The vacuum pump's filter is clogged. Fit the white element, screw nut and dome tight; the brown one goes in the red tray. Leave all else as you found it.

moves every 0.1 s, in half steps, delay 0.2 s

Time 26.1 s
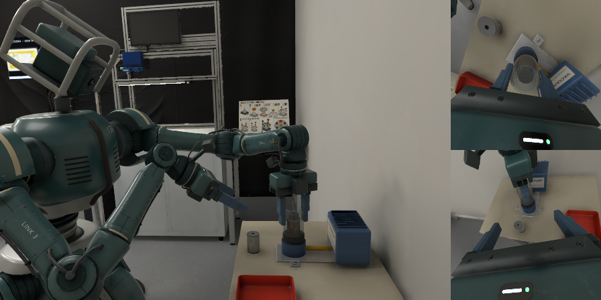C511 R507573455580558518522500403110e431586395 L542589464500600500595500532052e501550526

hold
L500500500500524500500
L500500500500568500500
L500500500500602500500
L500500500500614500500
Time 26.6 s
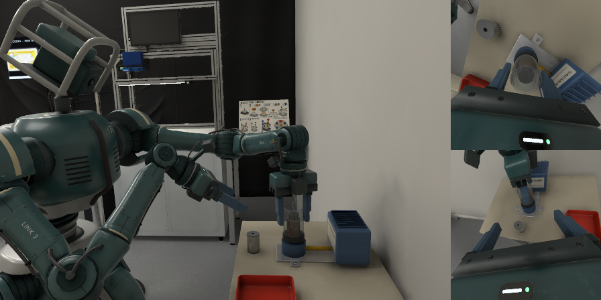C511 R507573455580558519522500403110e431586395 L542590464500600500598500520060e501550526

L502500499500618500500
L500500500500616500500
L500500500500616500500
L500498500500616500500
L500498500501616502500
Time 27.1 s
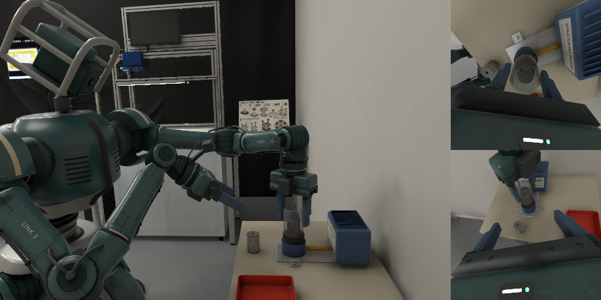C511 R507573455580558519522500403110e431586395 L542590464500600500568500427060e502548526

L500500500500616500500
L500502500500616500500
L500500500500616500500
L500500500500614500500
L500500500500614500500
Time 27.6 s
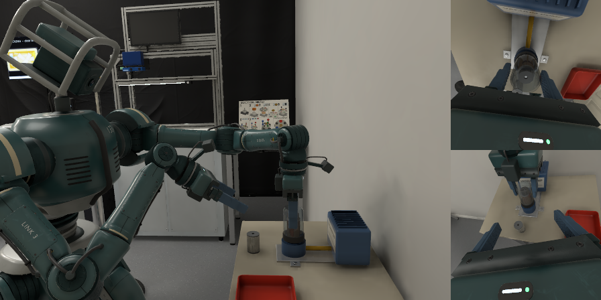C511 R507573455580558518522500403110e431586395 L542590464500600500471500404060e502546527

L501500502500614500500
L500500500501618502500
L500500500501616502500
L500500500498616501500
L500500500498614501500
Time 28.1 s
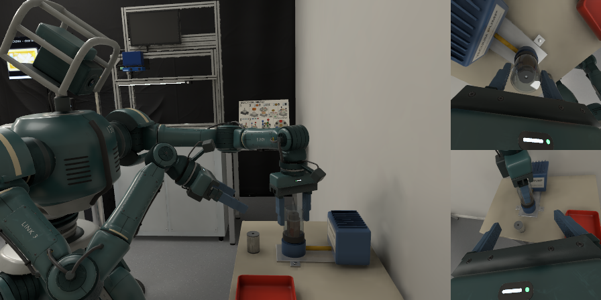C511 R507573455580558518522500403110e431586395 L542589464500600501403500477060e502545527

L500500500500616500500
L500500500500616500500
L500500500500616500500
L500500500500616500500
L500500500501616502500
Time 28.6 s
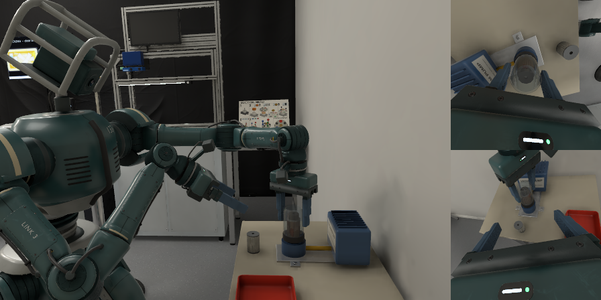C511 R507573455580558519522500403110e431586395 L542589464500600500431500572060e502544527

L500500500501616502500
L500500500500614500500
L500500500500590500500
L500500500500546500500
L500500500500514500500
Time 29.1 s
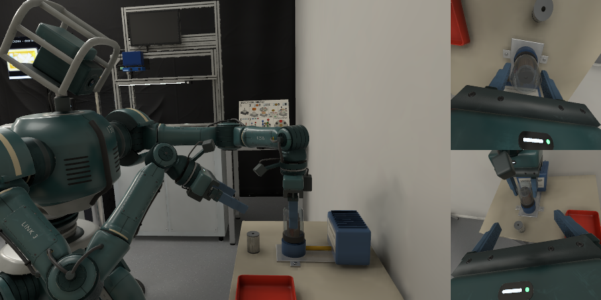C511 R507573455580558518522500403110e431586395 L542589464500600500525500597060e502543527

hold
L500500500500500500460
L500500500500498500460
L500500500500498500460
L500500500500500500490
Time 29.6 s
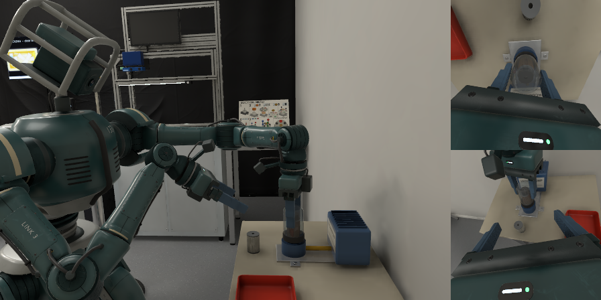C511 R507573455580558518522500403110e431586395 L542589464500600500537500593053e502542527

L500500500500476500490
L500500500500430500490
L500500500500396500500
L500498500500386500500
L500498500500386500500
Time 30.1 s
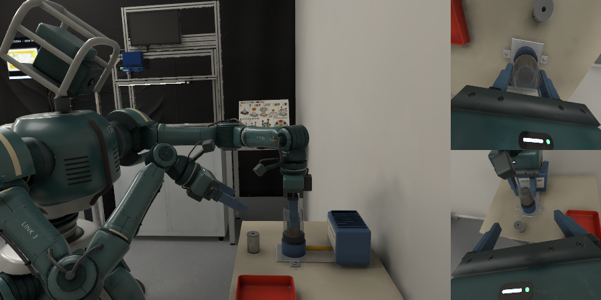C511 R507573455580558518522500403110e431586395 L542589464500600500505500600052e502542527

L500498500500386500500
L500498500500384500500
L500498500502384499500
L500498500502384499500
L500498500502384499500
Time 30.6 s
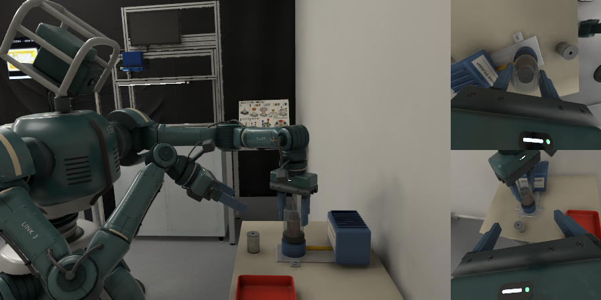C511 R507573455580558518522500403110e431586395 L542589464500600500417500556052e502543527

L500498500502384499500
L500496500502384499500
L500496500502386499500
L500496500502384499500
L500496500502384499500
